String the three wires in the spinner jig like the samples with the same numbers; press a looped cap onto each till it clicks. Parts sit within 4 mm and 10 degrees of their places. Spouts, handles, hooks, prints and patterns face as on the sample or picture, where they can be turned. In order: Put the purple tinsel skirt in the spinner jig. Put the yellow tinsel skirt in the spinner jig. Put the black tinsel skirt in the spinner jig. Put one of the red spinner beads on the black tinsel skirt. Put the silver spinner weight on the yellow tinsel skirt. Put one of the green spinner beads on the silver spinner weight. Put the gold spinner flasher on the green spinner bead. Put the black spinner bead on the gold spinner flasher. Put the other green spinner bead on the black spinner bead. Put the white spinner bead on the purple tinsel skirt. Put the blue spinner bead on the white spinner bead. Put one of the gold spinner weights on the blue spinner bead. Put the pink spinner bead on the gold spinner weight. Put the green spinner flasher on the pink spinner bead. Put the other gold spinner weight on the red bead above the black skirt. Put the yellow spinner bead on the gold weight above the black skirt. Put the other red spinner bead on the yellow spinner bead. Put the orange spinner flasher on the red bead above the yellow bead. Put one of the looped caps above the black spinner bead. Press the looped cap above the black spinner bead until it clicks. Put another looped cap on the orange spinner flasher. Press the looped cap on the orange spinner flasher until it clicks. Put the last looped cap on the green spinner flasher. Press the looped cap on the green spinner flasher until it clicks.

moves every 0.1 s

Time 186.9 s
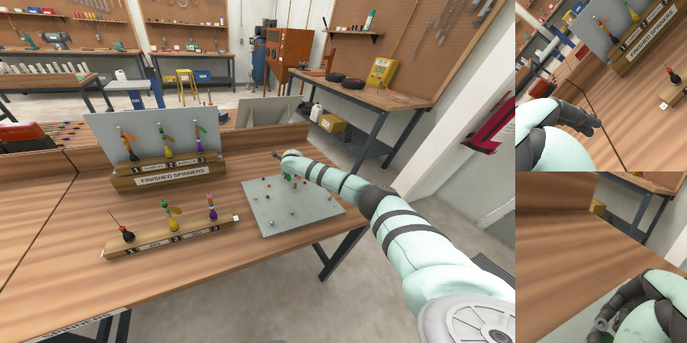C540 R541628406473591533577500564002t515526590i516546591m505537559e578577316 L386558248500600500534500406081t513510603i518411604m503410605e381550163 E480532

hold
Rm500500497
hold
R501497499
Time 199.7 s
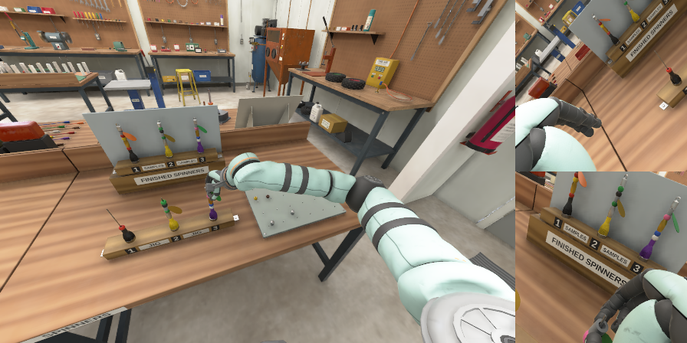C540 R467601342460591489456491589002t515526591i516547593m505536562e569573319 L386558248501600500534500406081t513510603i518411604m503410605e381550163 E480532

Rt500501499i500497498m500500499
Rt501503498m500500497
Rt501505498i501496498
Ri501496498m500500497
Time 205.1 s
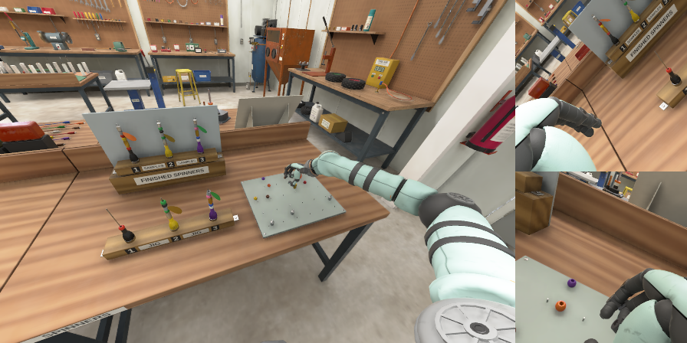C540 R539621383460591491474498596014t514520590i514558591m506537562e604570303 L386558248500600500534500406081t513510603i518411604m503410605e380550163 E480532

R537517518498507500500
R529515514499505500500
R519511510500504500500
R512507505500503500500
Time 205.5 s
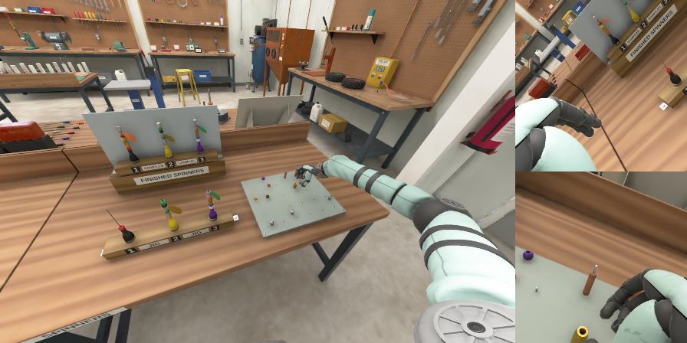C540 R552628389459591492482500598014t514520590i514558591m506537562e603574303 L386558248500600500534500406081t513510603i518411604m503410605e380550163 E480532

R506503502
hold
hold
hold
hold
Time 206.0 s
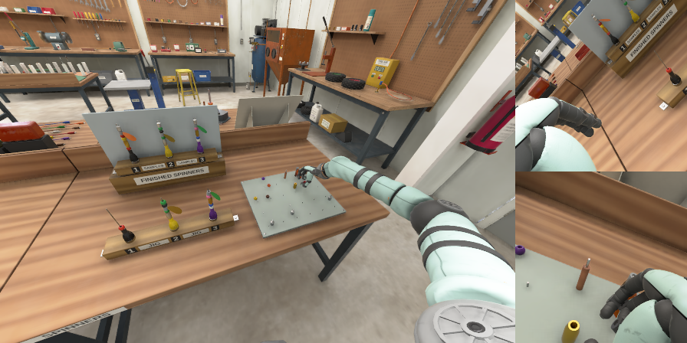C540 R554629390459591493483500599014t514520590i514558591m506537562e602575303 L386558248500600500534500406081t513510603i518411604m503410605e380550163 E480532

hold
R500498499
hold
R499498499
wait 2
R496500498
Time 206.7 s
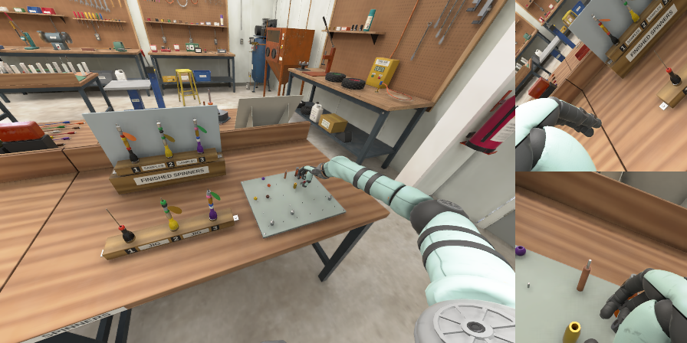C540 R554629390459591493483500599014t514520590i514558591m506537562e602575303 L386558248500600500534500406081t513510603i518411604m503410605e380550163 E480532

R492504497
R490509497
R490512497
R494512498
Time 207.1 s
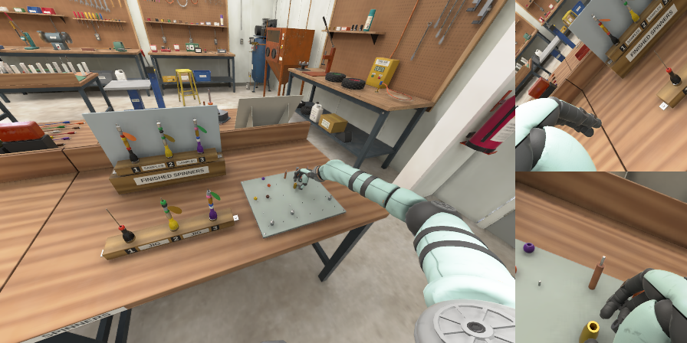C540 R549633389459591493483500599014t514520590i514558591m506537562e601577304 L386558248500600500534500406081t513510603i518411604m503410605e380550163 E480532

R498509499
R500504499
hold
hold
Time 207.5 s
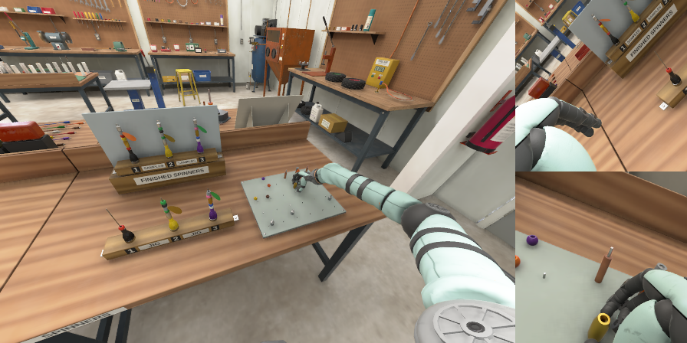C540 R549636389459591493483500599014t514520590i514558591m506537562e600579304 L386558248500600500534500406081t513510603i518411604m503410605e380550163 E480532

hold
Rt500505500i500495500
hold
Ri500495500
Rt500502500i500495500
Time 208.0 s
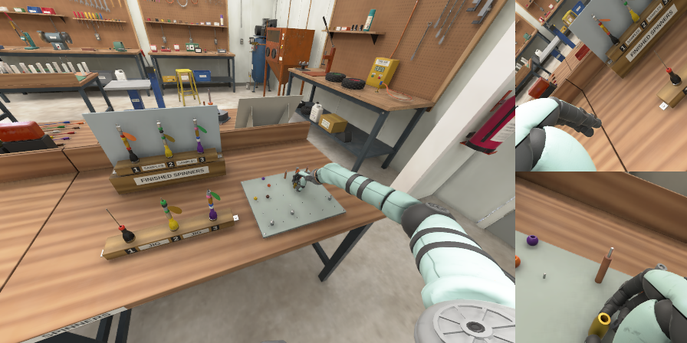C540 R549636389459591493483500599008t514524590i515553592m506537562e600578304 L386558248500600500534500406081t513510603i518411604m503410605e380550163 E480532

Rt500502500i500495500
Rt500502500i500495500
Rt500501500i500499500
Rt500500499i500498499
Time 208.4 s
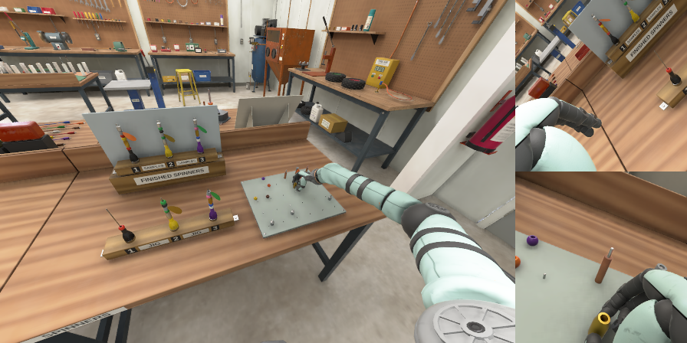C540 R549636389459591493483500599004t514526591i515549592m506537562e600578304 L386558248500600500534500406081t513510603i518411604m503410605e380550163 E480532

Rt501503498i501496497m500500498
Rt501505497i501494496m500500497
Ri501495498
Rt500506498i501494498m500500497
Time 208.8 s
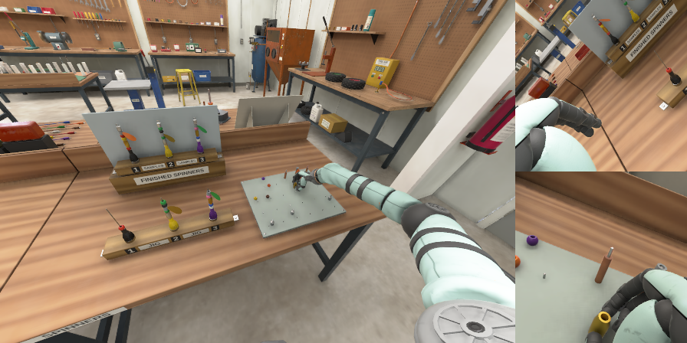C540 R549636389459591493483500599004t515526590i515548591m506537559e599578304 L386558248500600500534500406081t513510603i518411604m503410605e380550163 E480532

hold
Rm500500497
Ri501494497
R501495499
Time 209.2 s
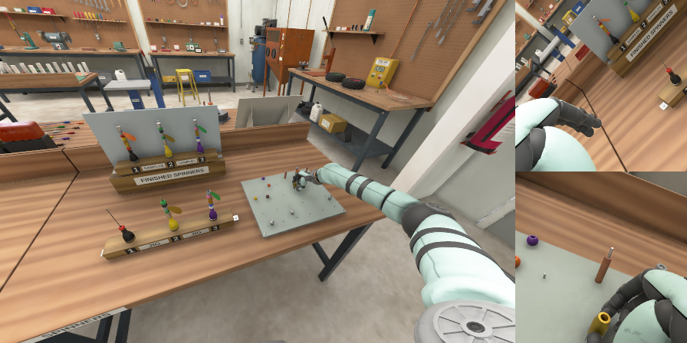C540 R549636389459591493483500599003t515526590i515548592m506537556e600578304 L386558248500600500534500406081t513510603i518411604m503410605e380550163 E480532

R501489499m500500498
R500480499
R499471499e506482502
R492466495m500501498e506478502
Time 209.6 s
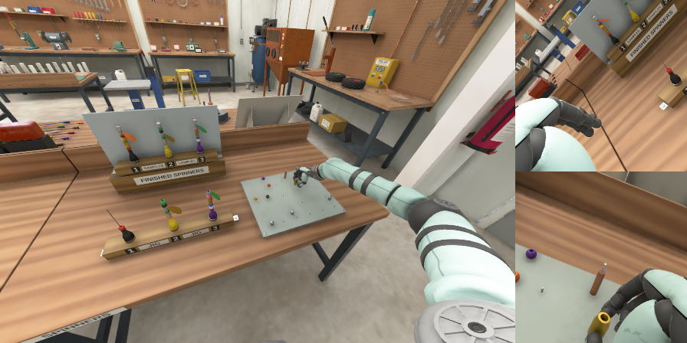C540 R549628389459591493483500599003t515526590i515548592m506537554e602573304 L386558248500600500534500406081t513510603i518411604m503410605e380550163 E480532

R480463489500499500500
R469466484500497500500
R462474480
R459477479500497501500
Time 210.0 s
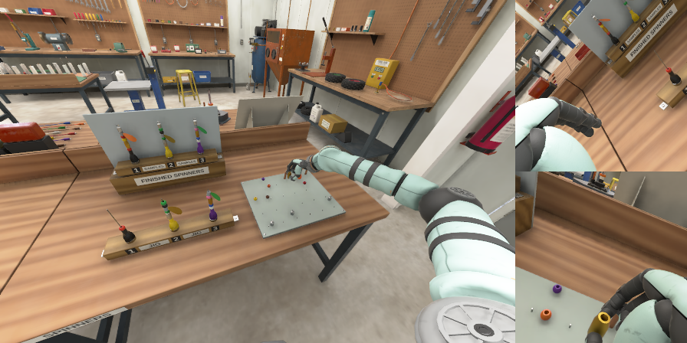C539 R536615383459591492481500598004t515526590i515548592m506538553e603566305 L386558248500600500534500406081t513510603i518411604m503410605e380550163 E480532

R458477479500497501500
R458477479499497500500
R459477479499497500500
R459478479500497500500
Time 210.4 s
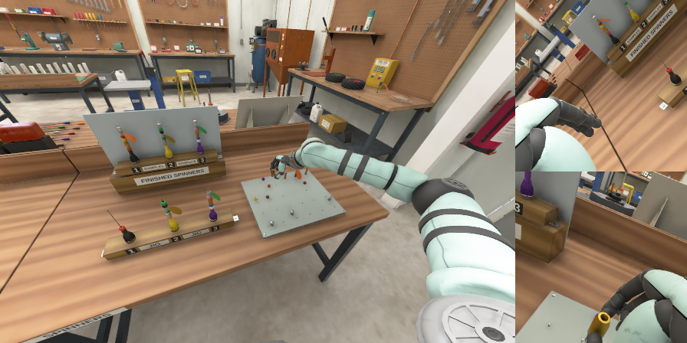C539 R517606374459591490476500597004t515526590i515548592m506538553e599563309 L386558248500600500534500406081t513510603i518411604m503410605e380550163 E480532

R458478478500497500500
R458478478500497501500
R459478479500497501500
R459477479500497500500
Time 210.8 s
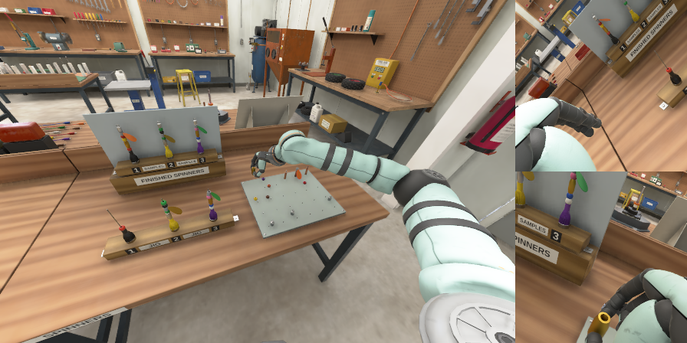C539 R499597365460591488472500596004t515526590i515548592m506538553e590562314 L386558248500600500534500406081t513510603i518411604m503410605e381550163 E480532

R459477479500497500500
R458479479500497500500
R458481478500497501500
R457484478500497501500
